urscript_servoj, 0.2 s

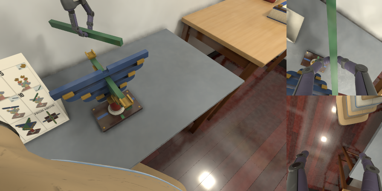R joints 145 49 -126 114 -84 32 68, 339 -364 273, 0 0 -100, 21 98 0, 126, tips 0 -74 146, 0 74 147. L joints 135 36 -135 76 -78 32 -60, 468 413 279, 11 3 -99, 99 -2 11, 11, tips 0 13 145, 0 -15 146. Torso joints 462. Base. Head 23 54. Camera 92 28 561, 53 23 -82, 39 -92 0
servoj([2.5387, 0.8587, -2.2064, 1.9957, -1.4632, 0.5631, 1.1897]) # right
rq_move(0) # right
set_thumb([0.000, -0.074, 0.146]) # right
set_index([0.000, 0.074, 0.147]) # right
servoj([2.3600, 0.6233, -2.3552, 1.3193, -1.3642, 0.5604, -1.0431]) # left
rq_move(233) # left
set_thumb([0.000, 0.013, 0.145]) # left
set_index([0.000, -0.015, 0.146]) # left
set_torso([0.462])
set_base([0.000, 0.000, 0.0000])
set_head([0.3985, 0.9510])

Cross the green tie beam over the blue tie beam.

servoj([2.5382, 0.8594, -2.2066, 1.9960, -1.4623, 0.5621, 1.1899]) # right
servoj([2.4664, 0.6263, -2.3286, 1.5208, -1.3529, 0.5897, -1.0216]) # left
rq_move(255) # left
set_thumb([0.000, -0.014, 0.129]) # left
set_index([0.000, 0.027, 0.118]) # left
